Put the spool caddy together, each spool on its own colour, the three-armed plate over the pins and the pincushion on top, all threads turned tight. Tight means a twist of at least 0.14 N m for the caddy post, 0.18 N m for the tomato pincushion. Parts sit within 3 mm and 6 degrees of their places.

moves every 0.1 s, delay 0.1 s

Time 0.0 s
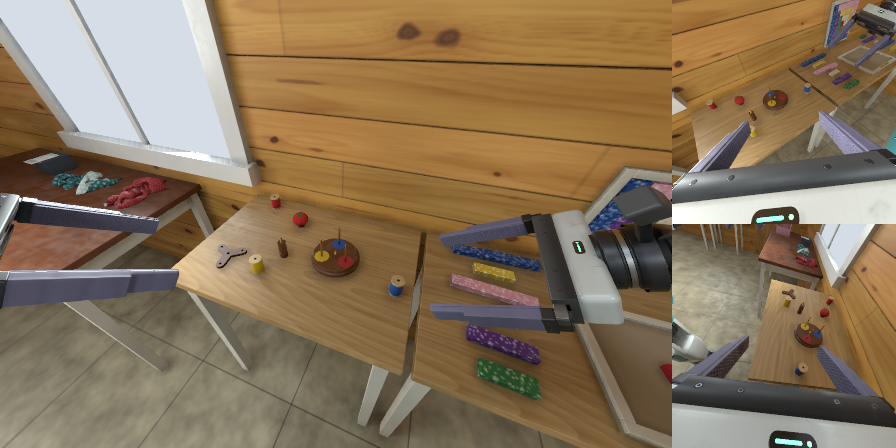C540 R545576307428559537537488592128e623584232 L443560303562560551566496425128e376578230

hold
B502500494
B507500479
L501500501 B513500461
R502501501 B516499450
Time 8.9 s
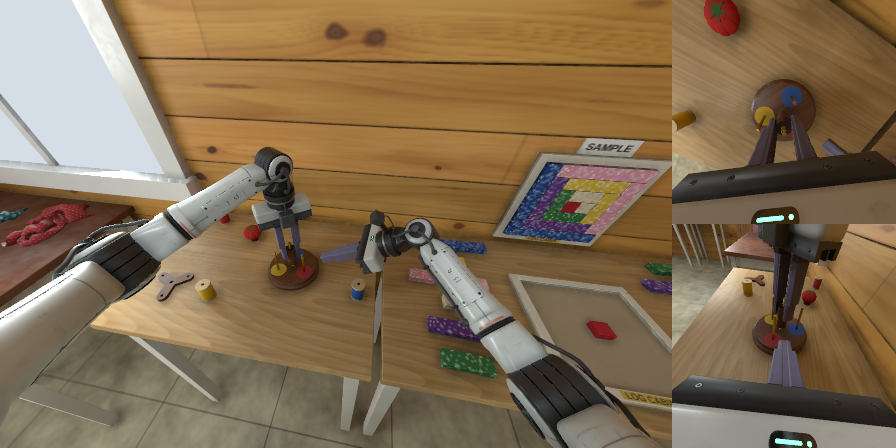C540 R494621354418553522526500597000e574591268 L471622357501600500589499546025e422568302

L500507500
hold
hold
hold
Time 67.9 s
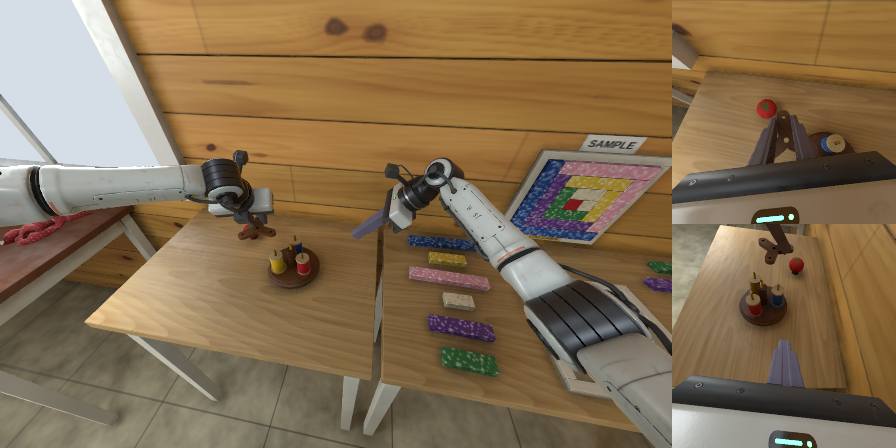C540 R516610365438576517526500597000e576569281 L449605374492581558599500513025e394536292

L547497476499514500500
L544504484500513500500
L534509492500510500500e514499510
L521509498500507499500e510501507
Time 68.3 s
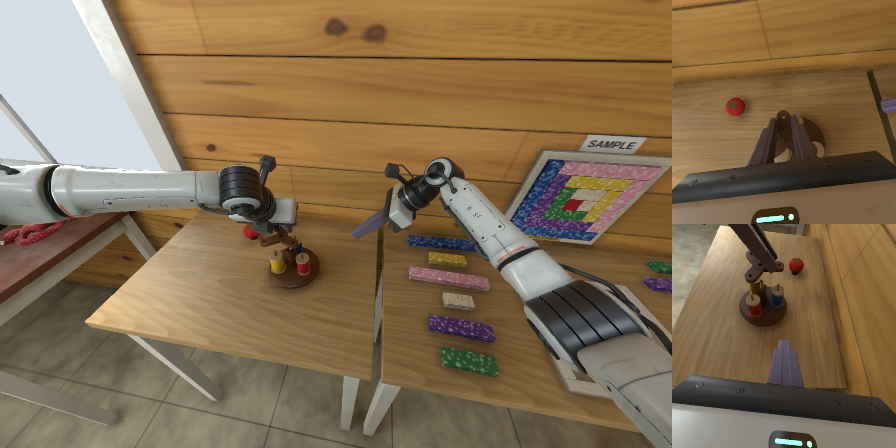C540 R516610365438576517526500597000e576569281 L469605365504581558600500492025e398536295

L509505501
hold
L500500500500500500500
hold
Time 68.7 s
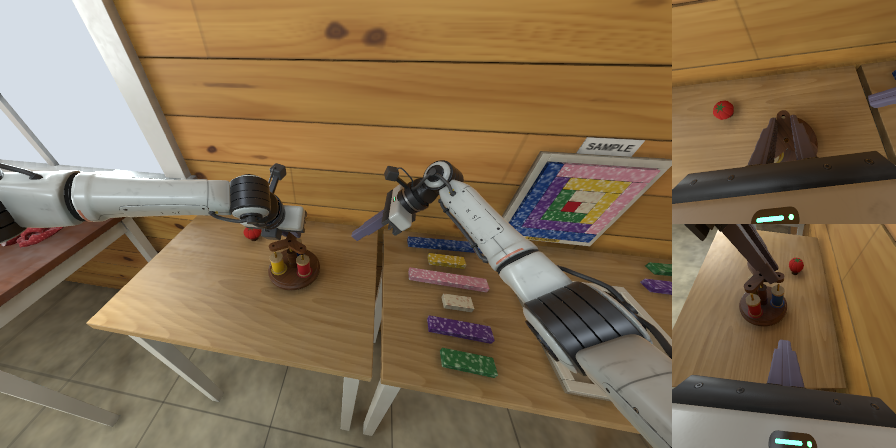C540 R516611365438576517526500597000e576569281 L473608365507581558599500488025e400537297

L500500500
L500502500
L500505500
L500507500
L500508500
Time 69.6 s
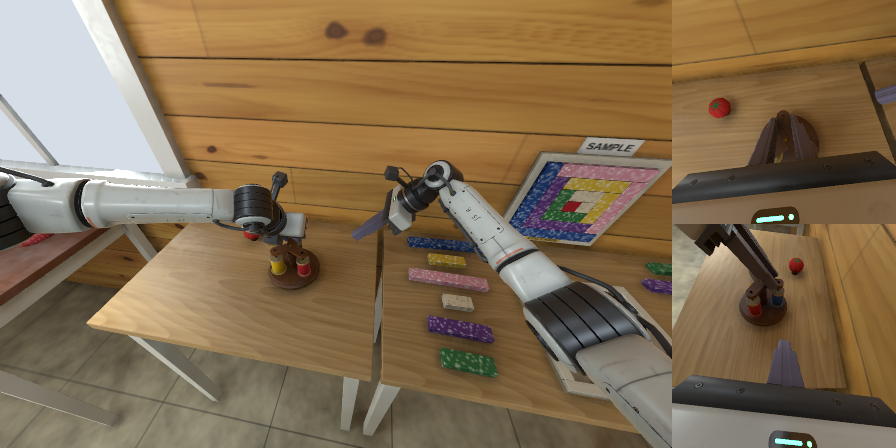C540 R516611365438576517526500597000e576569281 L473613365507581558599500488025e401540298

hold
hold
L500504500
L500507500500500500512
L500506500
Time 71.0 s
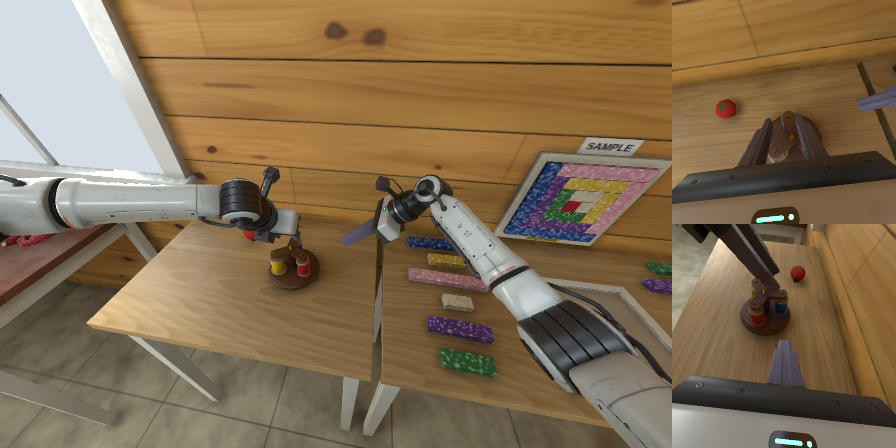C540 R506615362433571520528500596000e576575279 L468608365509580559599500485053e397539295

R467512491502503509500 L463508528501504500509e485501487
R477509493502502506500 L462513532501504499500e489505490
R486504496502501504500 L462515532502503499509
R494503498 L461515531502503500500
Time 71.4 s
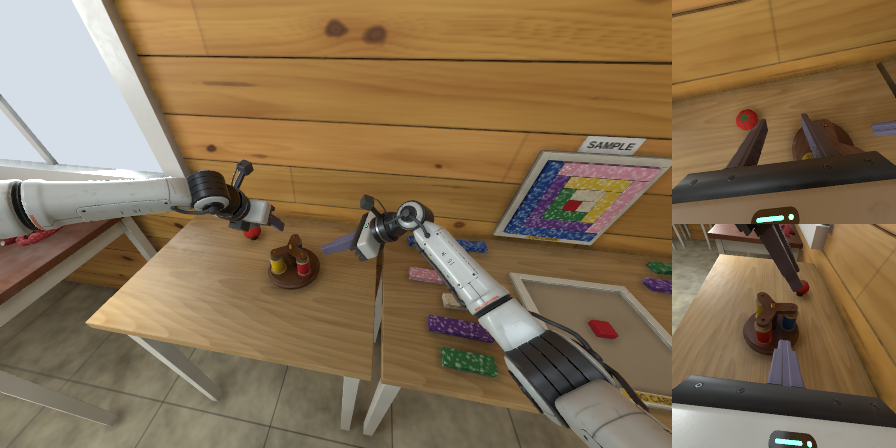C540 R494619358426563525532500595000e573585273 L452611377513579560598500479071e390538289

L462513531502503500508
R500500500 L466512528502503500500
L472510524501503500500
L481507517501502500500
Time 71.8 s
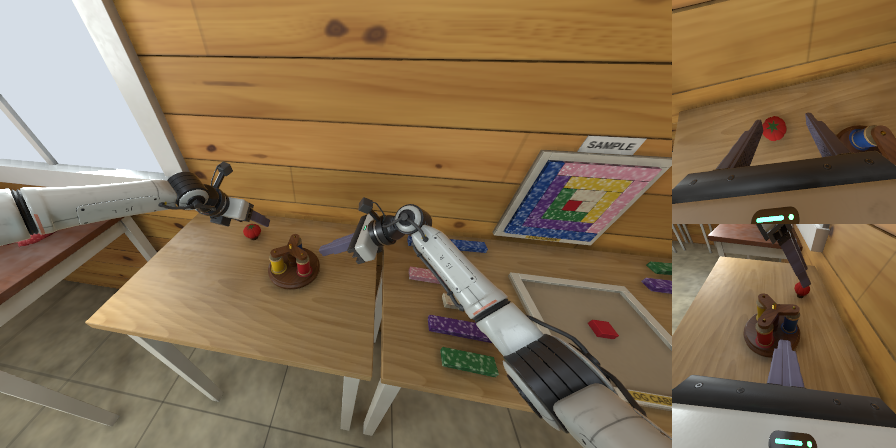C540 R493619358425562525532500595000e573586272 L437617389516578561597500474080e388541287

L489504509
L495502503
L499500501
hold
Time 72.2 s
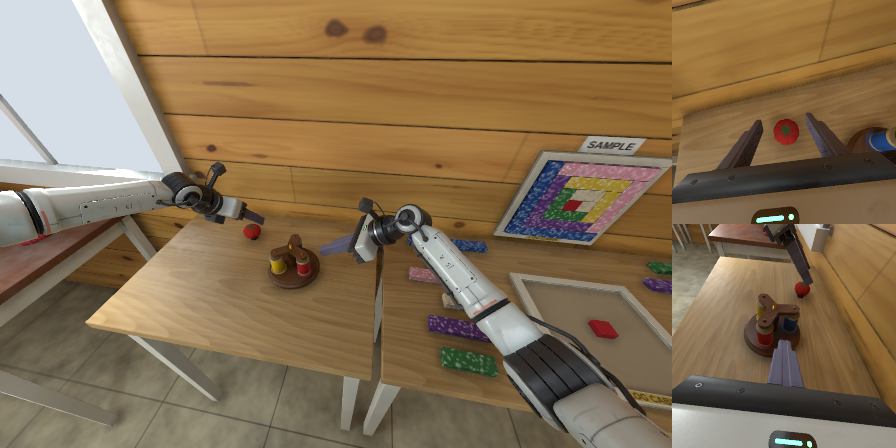C540 R493619358425562525532500595000e573586272 L432618393517577561596500473080e389543288

hold
L500511500
L500522500500501500489e504505503
L500527500e506507505
L501523500
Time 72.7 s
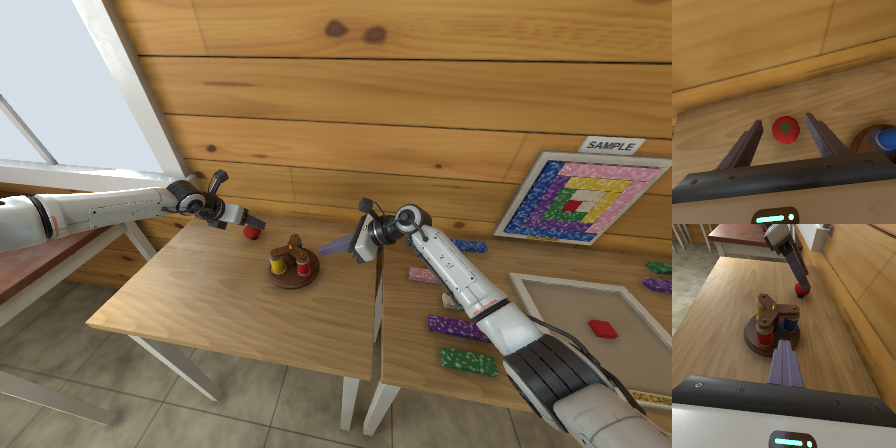C540 R493619358425562525532500595000e573586272 L432624393517577561596500473077e390544289

L500520499
L500514500
L500508500
hold
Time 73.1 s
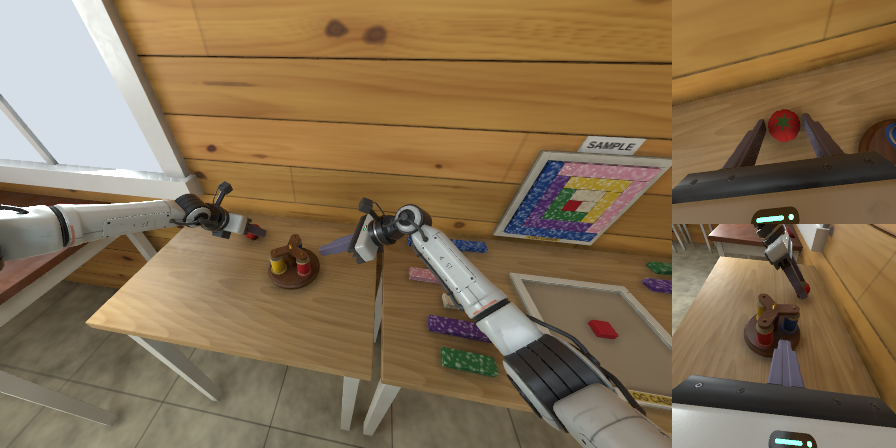C540 R493619358425562525532500595000e573586272 L432632393518577561596500472069e392547290

hold
L500500500500500500481
hold
hold
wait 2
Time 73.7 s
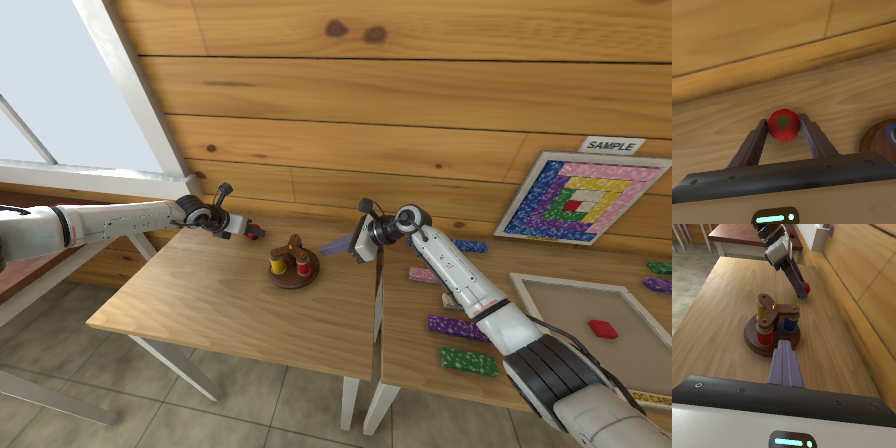C540 R493619358425562525532500595000e573586272 L432632393518577561596500472056e392548290

hold
hold
L500500500500500500492
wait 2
L503489498500500500505
L507478494500501500500
L515469487500503500500
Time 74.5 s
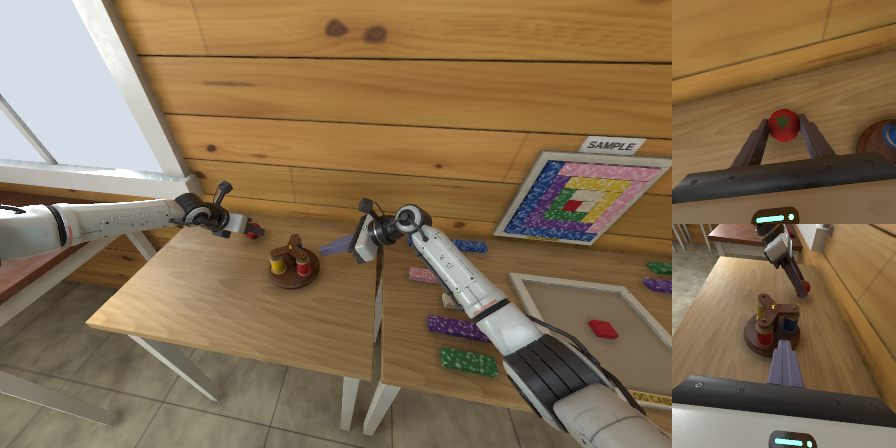C540 R493619358425562525532500595000e573586272 L433629392518577561596500472055e392547290

L523467480500504500500
L530469475500504500500
L534472472499504500500e493487494
L535473470499504500500e496487495
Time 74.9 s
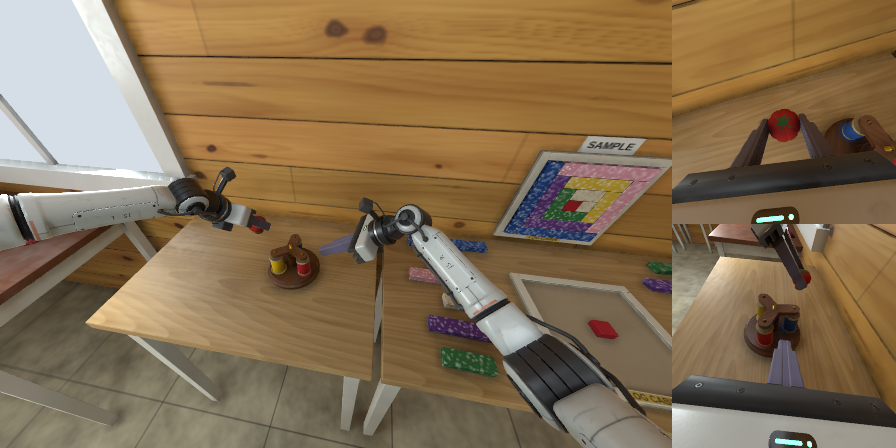C540 R493619358425562525532500595000e573586272 L444616383521577560594500467056e387542286

L536474470500504500500e497491497
L536477470500504500500e498493498
R500500500 L536479470499505499500e503491502
L535487470499505499500
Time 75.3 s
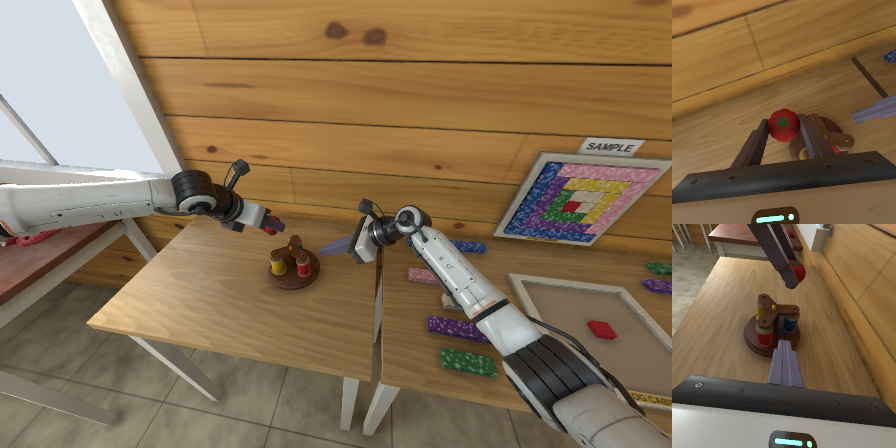C540 R493620358425562525532500595000e573586272 L460605370524577559592500462056e386538285

L532497472499504500500
L524503480500503500500
L514507488
L507505495
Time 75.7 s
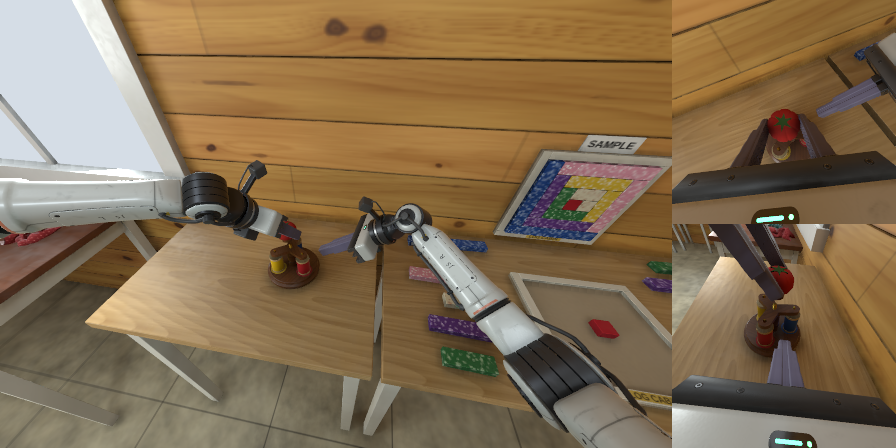C540 R493619358425562525532500595000e573586272 L471603360527577557590500457056e388536287

hold
hold
hold
Re498495499 L499503501e500497501
L499505501
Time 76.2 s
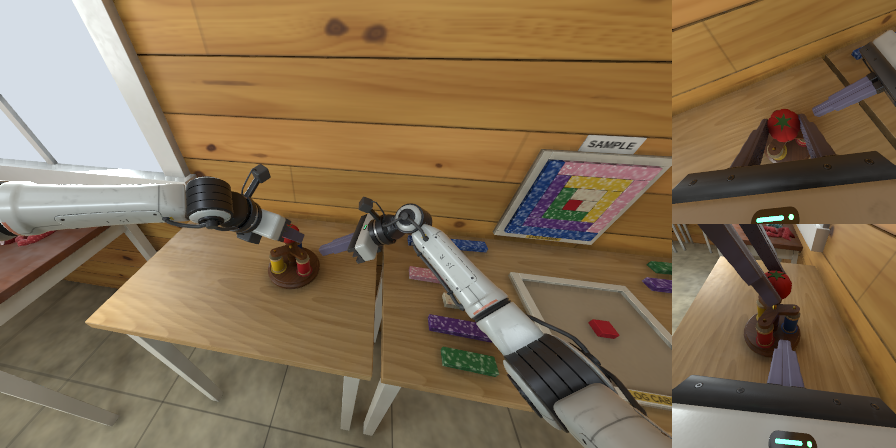C540 R493619358425562525532500595000e573586272 L473604359527577557590500457056e389536287

L500505500
L499506499
L500507500
L500508500
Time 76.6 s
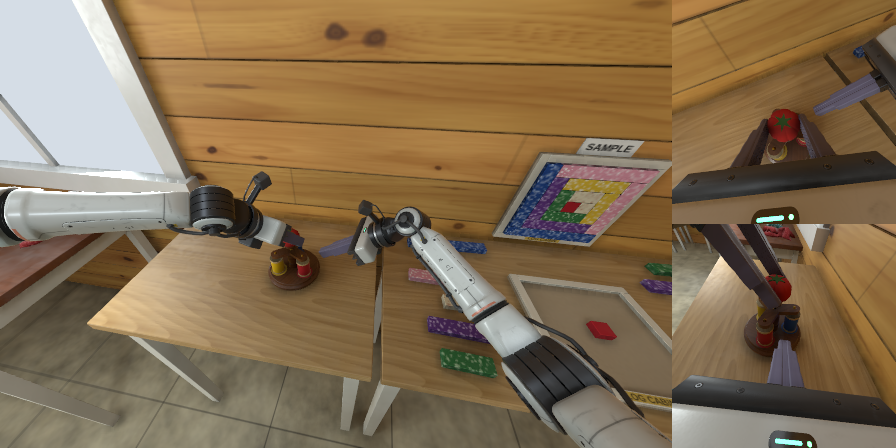C540 R493621358425562525532500595000e572587272 L473608359527577557590500457056e389538288

L500506500
hold
hold
L500502500500500500515
hold
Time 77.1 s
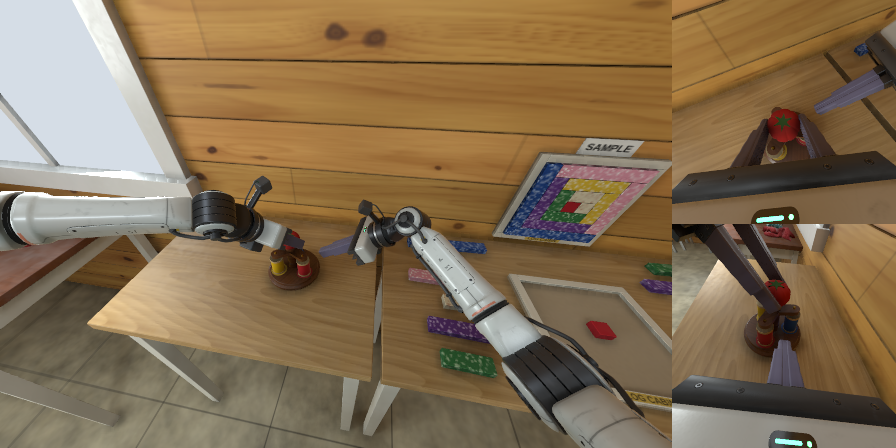C540 R493621358425562525532500595000e572587272 L473610359527577557590500457056e389539288

hold
hold
hold
hold
L499501500493498502500
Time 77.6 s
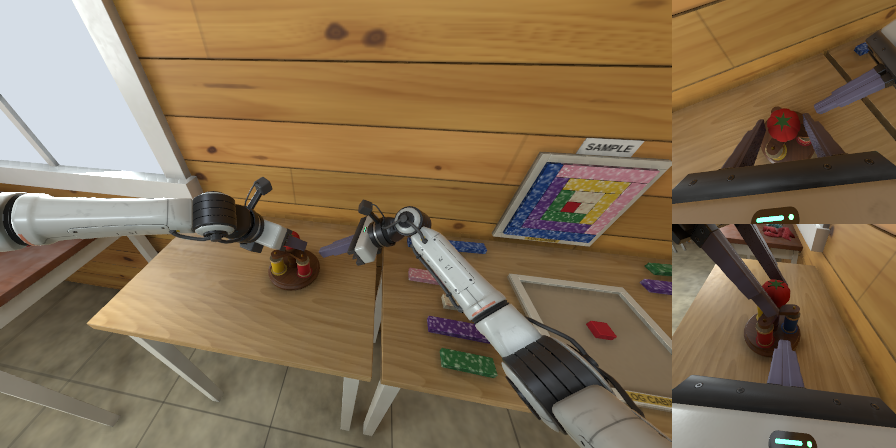C540 R493621358425562525532500595000e572587272 L473610359527577557590500457071e389539288

L498501500487496505500
L500501500485495506500
L500501499485495506500
L499500498485495505500
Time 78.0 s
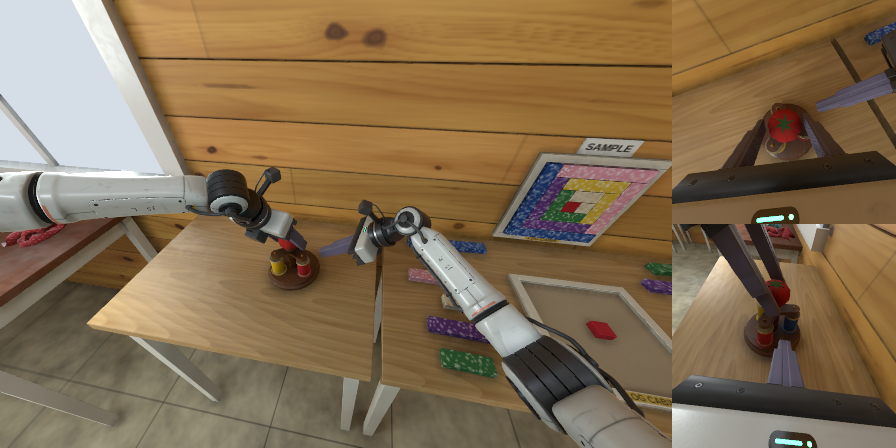C540 R493621358425562525532500595000e572587272 L472611359519588544593499462071e394536293

L499500498485495505500
L499500498485495506500e525492515
L500500498485495506500
L499499498485495506500
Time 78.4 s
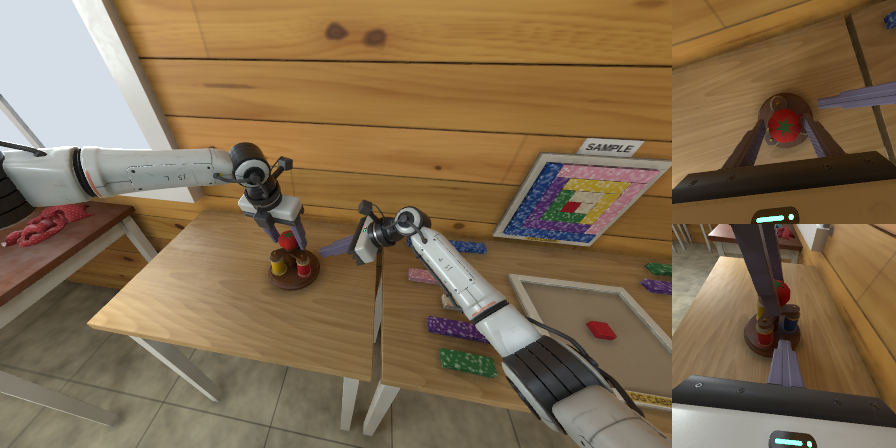C540 R493621358425562525532500595000e572587272 L472611358509597523595498470071e404533299

L499500498485495506500
L500499499487495505500
L500499499490496504500
L500500499495498502500
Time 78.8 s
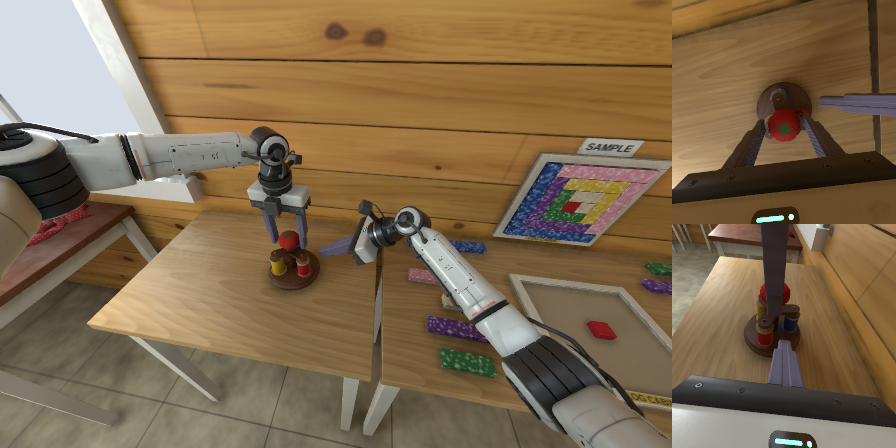C540 R493621358425562525532500595000e572587272 L472610358501600503597500477071e415533305

hold
L499500500500500500500
L499500500500500500481
hold
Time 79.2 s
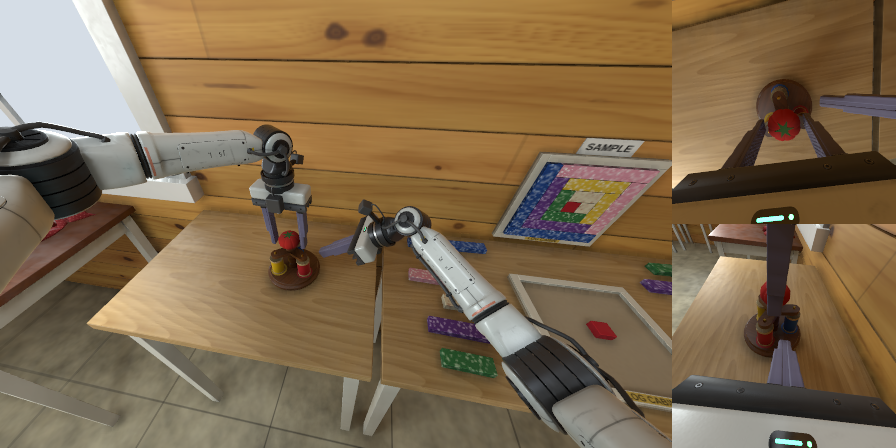C540 R493621358425562525532500595000e572587272 L471610357500600500598500478071e418533306

hold
hold
hold
L500500501500500500494
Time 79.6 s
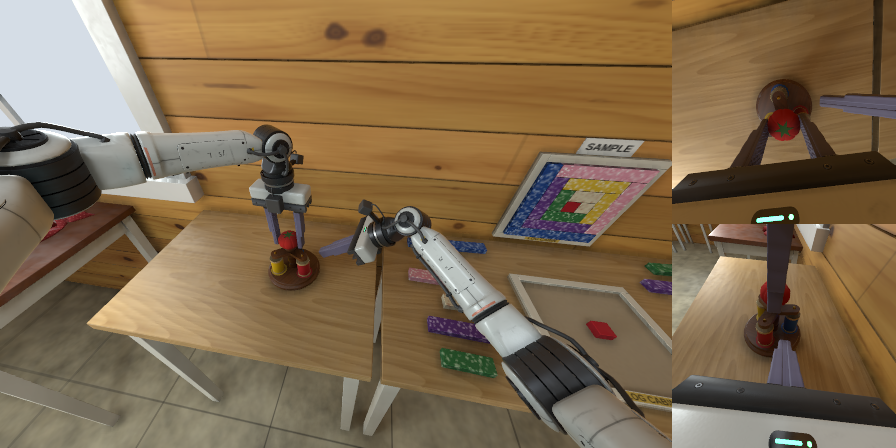C540 R493621358425562525532500595000e572587272 L472610357500600500598500478055e418533306

hold
hold
L500501500
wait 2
R493508502 L500501501500522500500
R486515505 L500501501500543500500
R483518506 L500501501500551500500
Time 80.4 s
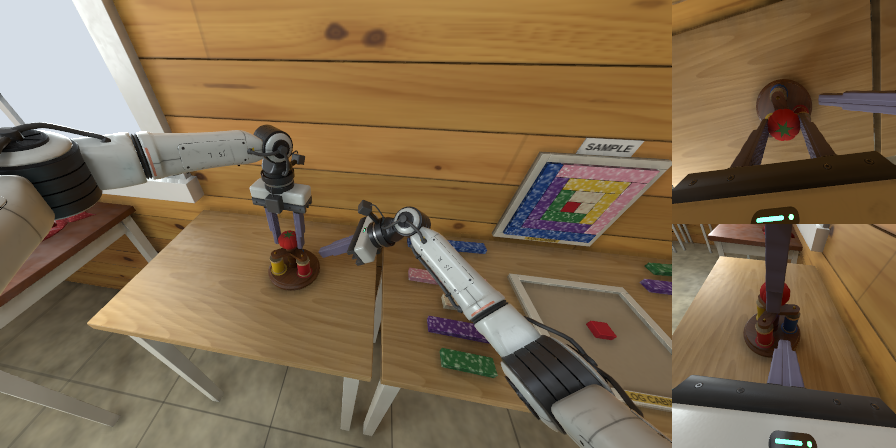C540 R492622358425562525532500595000e571587272 L472611357499600500594500466055e418533306

R484517506 L500501500500551500500
R488515505 L500501500500552500500e498500499
R493511503 L500501500499552499500
R498509501 L500501500499551500500
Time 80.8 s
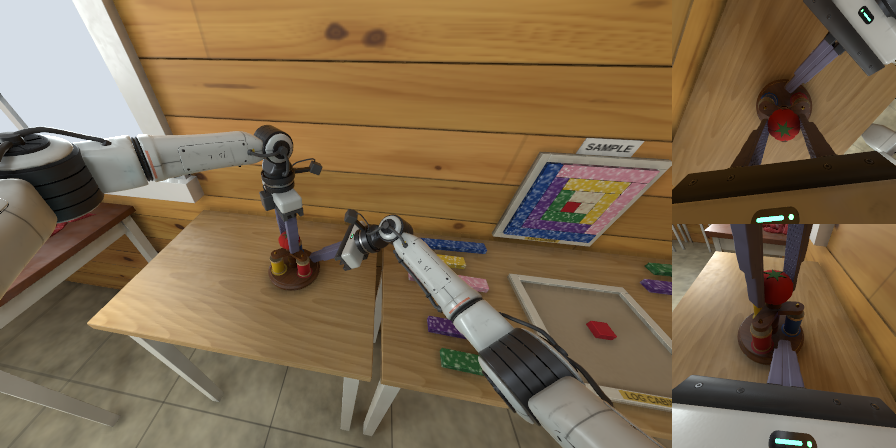C540 R485629360425562525532500595000e564585274 L472611357499600500544501410055e418534306

R499507500 L500501500500551500500
R500506500 L500501500499552500500
L500501500499552500500
L500501500499552500500
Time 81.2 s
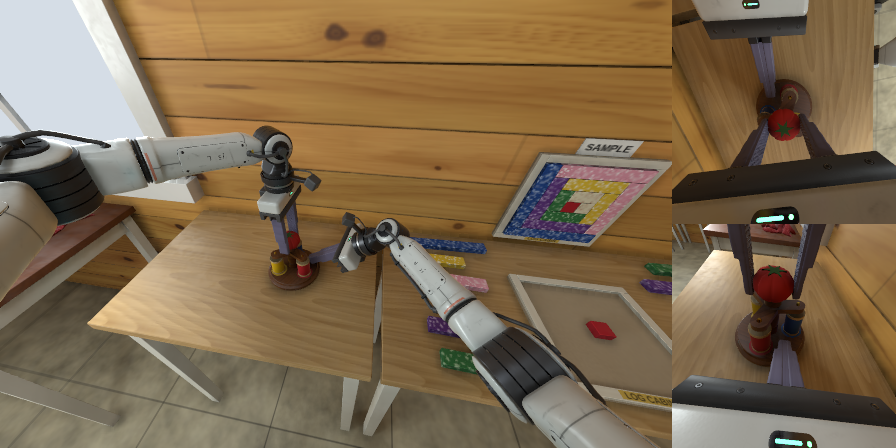C540 R484631361425561526532499595000e562585274 L472611358500600501468500405055e418535306

L500501500499551500500e502499501
L500501500499551500500
L500501500499552500500
L500501500500552500500
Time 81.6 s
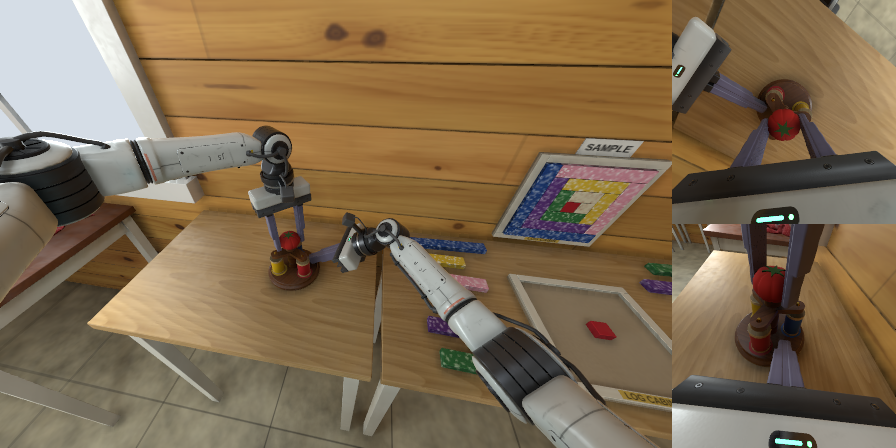C540 R484631361425561526532499595000e562585274 L472611358500600500411501454055e417536306

L500501500500551500500
L500501500500551501500
L500501500500548501511
L500501500500531500500
